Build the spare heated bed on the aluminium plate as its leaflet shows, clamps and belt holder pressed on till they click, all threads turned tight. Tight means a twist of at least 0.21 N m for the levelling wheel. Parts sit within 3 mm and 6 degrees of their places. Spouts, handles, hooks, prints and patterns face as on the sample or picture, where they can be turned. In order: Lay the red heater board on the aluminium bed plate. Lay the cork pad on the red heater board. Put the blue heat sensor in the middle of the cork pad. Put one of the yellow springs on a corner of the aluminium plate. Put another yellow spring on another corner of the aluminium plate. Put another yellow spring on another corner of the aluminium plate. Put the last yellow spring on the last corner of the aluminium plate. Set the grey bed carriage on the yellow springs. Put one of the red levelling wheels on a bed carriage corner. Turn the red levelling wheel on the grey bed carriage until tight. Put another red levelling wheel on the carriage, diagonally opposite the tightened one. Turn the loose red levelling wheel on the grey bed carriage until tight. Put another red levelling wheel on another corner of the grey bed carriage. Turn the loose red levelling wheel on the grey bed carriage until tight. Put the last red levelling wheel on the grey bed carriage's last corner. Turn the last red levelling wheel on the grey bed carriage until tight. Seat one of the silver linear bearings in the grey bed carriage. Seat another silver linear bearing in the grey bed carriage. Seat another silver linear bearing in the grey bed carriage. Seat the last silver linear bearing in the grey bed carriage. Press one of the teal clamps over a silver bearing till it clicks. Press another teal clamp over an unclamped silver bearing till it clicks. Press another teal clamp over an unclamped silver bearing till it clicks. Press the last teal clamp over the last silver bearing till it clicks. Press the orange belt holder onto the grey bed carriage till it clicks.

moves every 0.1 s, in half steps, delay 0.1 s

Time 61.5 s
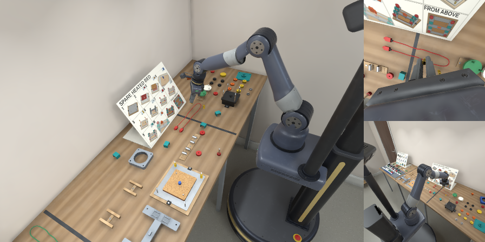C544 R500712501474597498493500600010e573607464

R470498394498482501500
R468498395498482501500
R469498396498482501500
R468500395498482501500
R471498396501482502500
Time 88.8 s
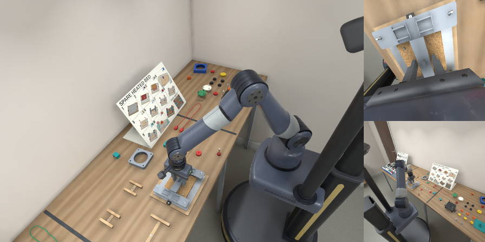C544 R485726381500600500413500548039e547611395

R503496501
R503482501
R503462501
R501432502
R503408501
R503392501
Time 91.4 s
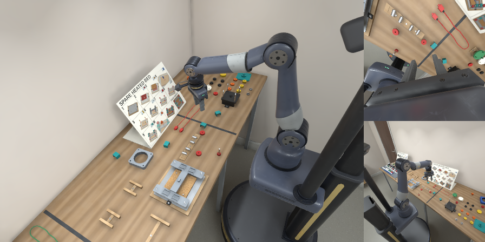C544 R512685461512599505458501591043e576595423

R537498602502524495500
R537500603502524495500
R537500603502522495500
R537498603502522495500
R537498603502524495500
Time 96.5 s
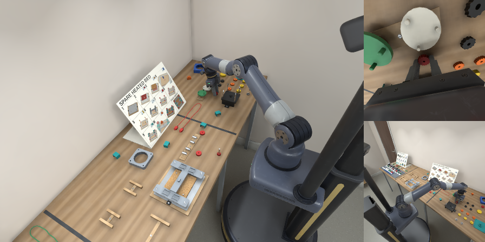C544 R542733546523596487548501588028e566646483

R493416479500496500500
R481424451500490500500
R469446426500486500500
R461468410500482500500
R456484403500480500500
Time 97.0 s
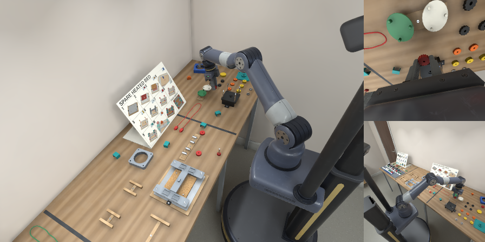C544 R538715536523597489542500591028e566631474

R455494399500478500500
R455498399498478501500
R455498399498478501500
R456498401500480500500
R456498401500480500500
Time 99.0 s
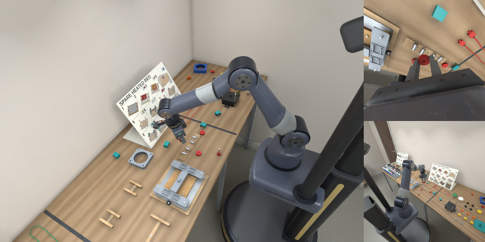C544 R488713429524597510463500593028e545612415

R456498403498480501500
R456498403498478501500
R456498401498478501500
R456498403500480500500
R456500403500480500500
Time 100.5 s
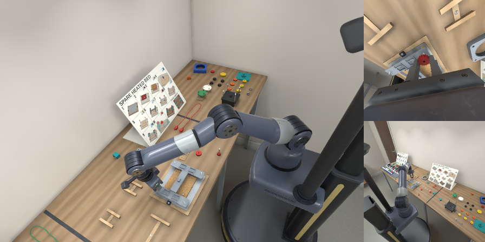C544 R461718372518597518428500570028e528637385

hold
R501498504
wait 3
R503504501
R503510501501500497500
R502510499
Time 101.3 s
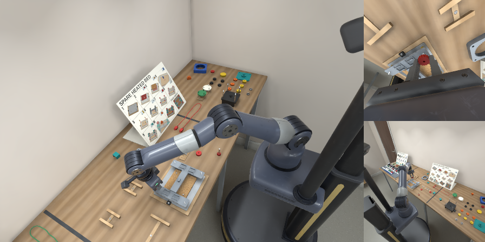C544 R461719373518597518428500570028e528637385

R500508500
R501508502
R503508501
R503506501
R502504499
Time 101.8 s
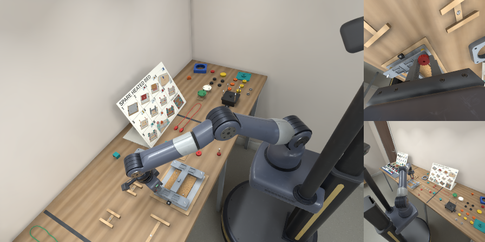C544 R461722373519596519428501570028e527640385

R503502501
hold
hold
R503500501500500500513
hold
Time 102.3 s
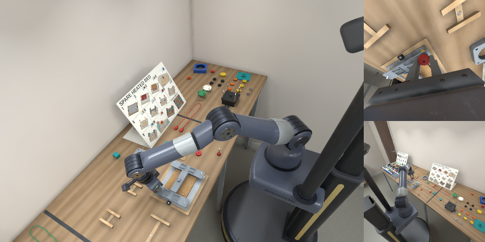C544 R460723373519596519428501570028e527640385

hold
hold
R502498499494500506500
R499498498484500516500
R500496500478496522500
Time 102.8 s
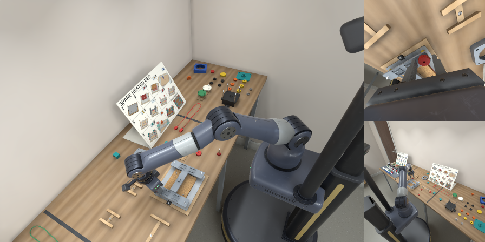C544 R460723372518597517428501570041e527639385

R500496500475490525500
R501496497479470518500
R502498499488442508500
R500500500497418503500
R500498500500406500500
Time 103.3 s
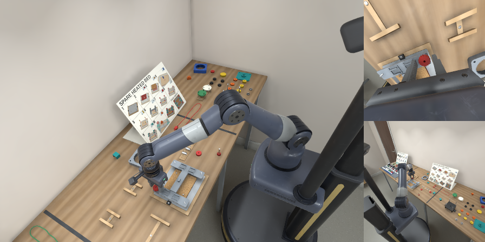C544 R460723372500600500414500551041e534626391

R503498501500400500500
R503498501500398500500
R503498501501398502500
R503498501501398502500
R503498501502398499500
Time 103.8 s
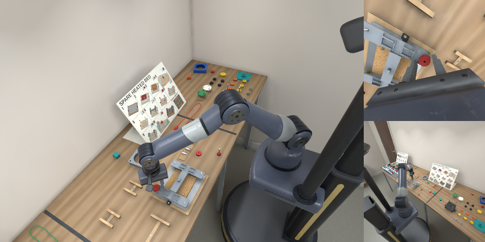C544 R460723372500600500408500461041e534626391

R503498501502398499500
R502500499500398500500
R503498501500396500500
R503498501500400500500
R503498501501398502500
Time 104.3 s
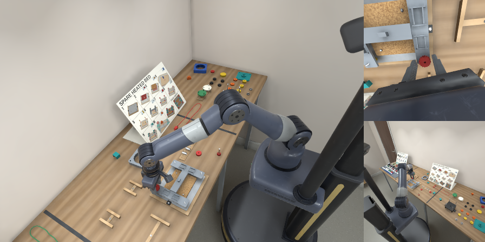C544 R460723372500600500480500402041e534626391

R502498499501398502500
R502498499502398499500
R503498501502398499500
R503500501500396500500
R503498501500398500500
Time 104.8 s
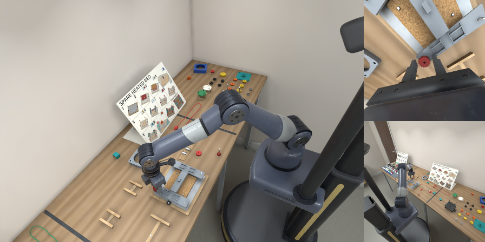C544 R460723372500600500569500428041e534627391

R503498501501400502500
R503498501501398502500
R503498501500396500500
R501498502500398500500
R501498502501398502500
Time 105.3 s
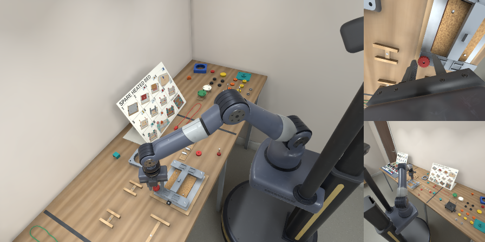C544 R460723372500600500599500516041e534626391

R502498499501398502500
R502498499503398501500
R503500501502400499500
R503498501500402500500
R503498501500418500500
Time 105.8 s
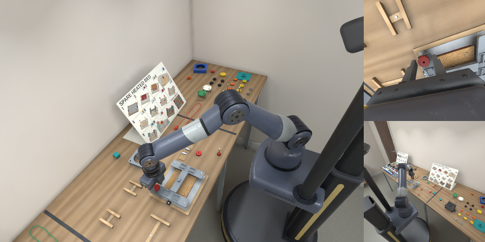C544 R460723372500600500544500590041e534627391

R503498501500444500500
R502498499500468500460
hold
hold
hold
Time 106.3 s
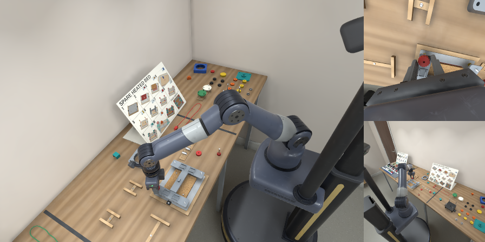C544 R460723372501600500499500600031e534627391

hold
hold
R503498503500524500500
R503498503500568500500
R503498503500600500500
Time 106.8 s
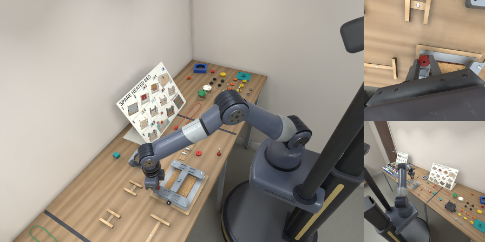C544 R460723372500600500513500599028e534627391

R503498503500610500500
R503498503500612500500
R503498503498612501500
R503498503498612501500
R503498503498612501500
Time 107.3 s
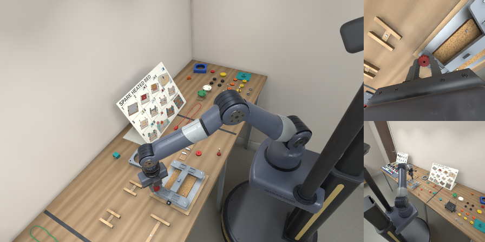C544 R460723372500600500591500541028e534627390

R504498505500610500500
R504498505500610500500
R504498505500612500500
R504498505500610500500
R506498504500612500500
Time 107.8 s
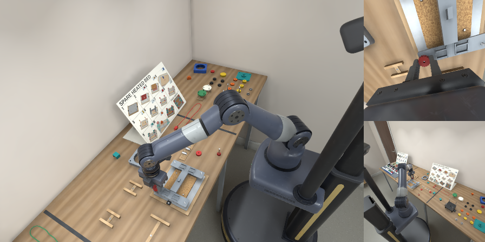C544 R460723372500600500582500443028e534627391

R506498504498612501500
R506498504498610501500
R506498504499612498500
R505498502499612498500
R505498502497610499500
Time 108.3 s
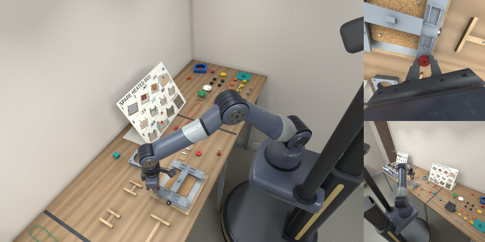C544 R460723372499600500492500400028e534626391

R505498502497610499500
R505498502497612499500
R505498502497610499500
R505498502498612501500
R504498501498612501500
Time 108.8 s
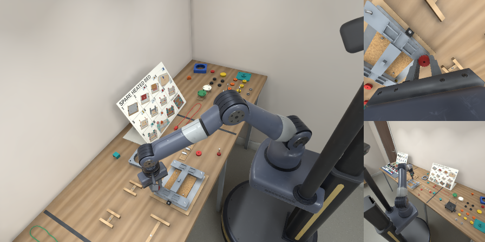C544 R460723372500600501410500455028e534627391

R504498501498610501500
R504498501498612501500
R504498501498610501500
R503498501498610501500
R503498501498612501500
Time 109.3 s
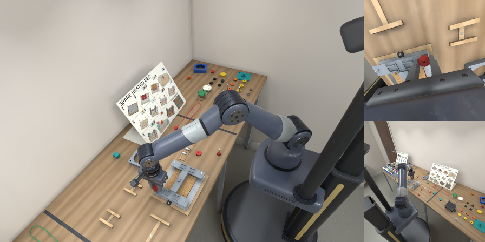C544 R460723372501600500416500554028e534627391

R503498501498586501500
R503498501498542501500
hold
R503498501500500500500
hold
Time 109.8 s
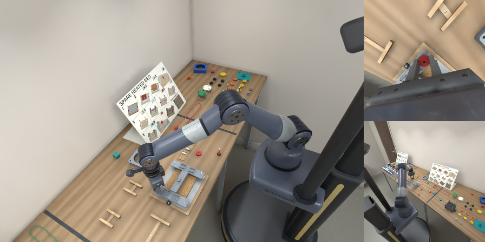C544 R460723372500600500452500588028e534627391

hold
R503498501500500500510
R503498501500500500509
hold
hold
R503498501500474500500
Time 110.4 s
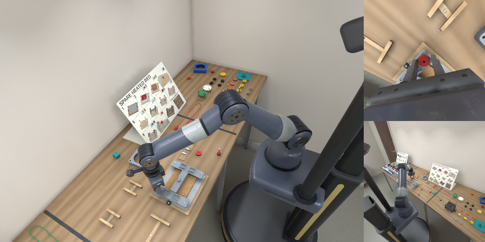C544 R460723372500600500452500588037e534627391

R503498501500430500500
R503498501501402502500
R502498499501394502500
R502498499500392500500
R503498501500390500500
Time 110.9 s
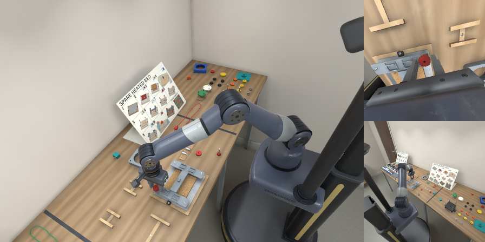C544 R460723372500600500405500532037e534626391

R503498501500390500500
R503498501500390500500
R501498502501390502500
R501498502501390502500
R503498501502390499500
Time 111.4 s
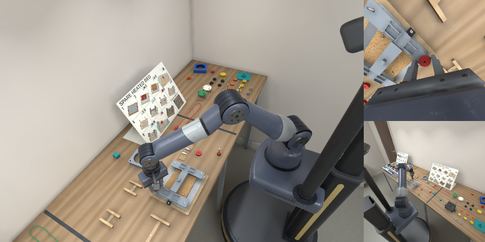C544 R460723372500600500424499435037e534626391

R502498499502390499500
R502498499500390500500
R503498501500392500500
R503498501501390502500
R503498501501390502500
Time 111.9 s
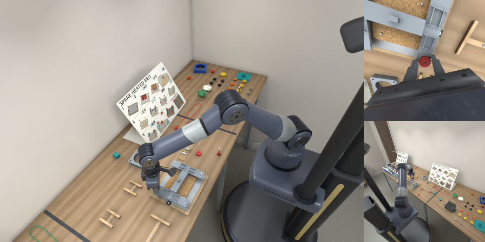C544 R460723372500600500517500401037e534627391

R503498501500388500500
R503498501502392499500
R502498499503392501500
R502498499501390502500
R503498501500388500500
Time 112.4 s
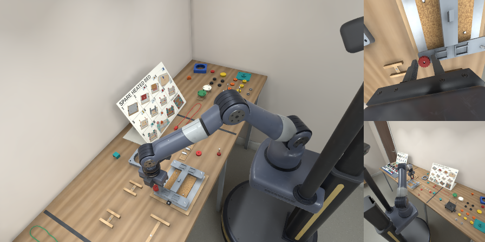C544 R460723372500600500593500465037e534627391

R503498501500390500500
R503498501500392500500
R503498501501392502500
R501498502501390502500
R503498501502390499500
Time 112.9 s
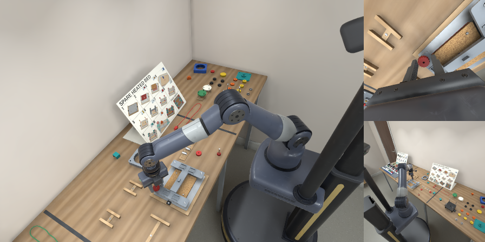C544 R460723372500600500578500562037e534626391

R503498501502390499500
R502498499501390502500
R502498499501414502500
R503498501500458500500
hold
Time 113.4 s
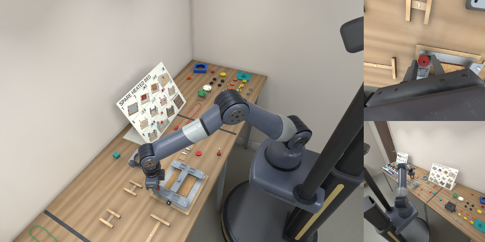C544 R460723372500600500500500600037e534626391

hold
R502498499500500500463
hold
hold
hold
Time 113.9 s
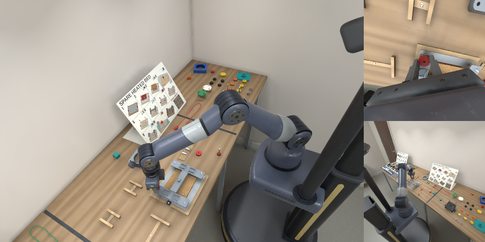C544 R460723372500600500499500600028e534627390

R501498504500526500500
R501498504498570501500
R501498504498600501500
R503498503500608500500
R503498503498612501500
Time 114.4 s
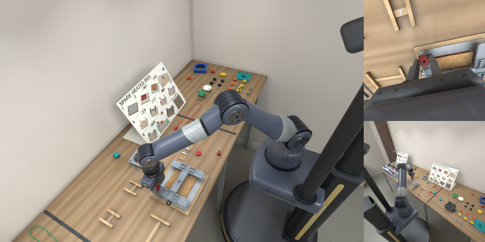C544 R460723372500600500550500587028e534627391

R503498503498612501500
R503498503498612501500
R503498503500610500500
R504498505500612500500
R504498505500612500500
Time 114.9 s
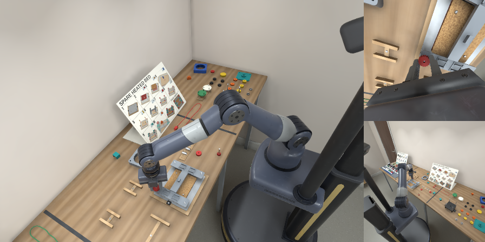C544 R460723371500600500600500501028e534627390

R504498505500610500500
R504498505500610500500
R506498504500612500500
R506498504497612499500
R506498504497612499500
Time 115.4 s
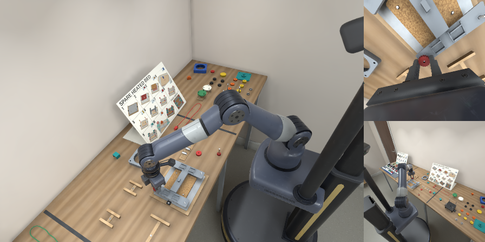C544 R460723372500600500552500415028e534627390

R506498504499612498500
R505498502499610498500
R505498502497610499500
R505498502497612499500
R505498502497612499500
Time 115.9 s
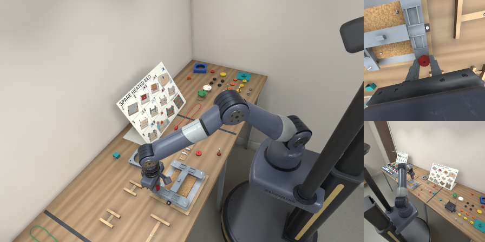C544 R460723372500600501453500412028e534627390

R505498502498610501500
R505498502498610501500
R504498501498612501500
R504498501498610501500
R504498501498610501500
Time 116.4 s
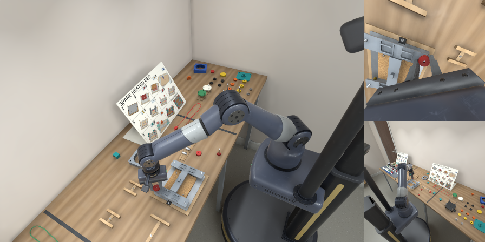C544 R460723372500600500400500495028e533627391

R504498501498612501500
R503498501498612501500
R503496501498612501500
R503496501498586501500
R503496501500542500500
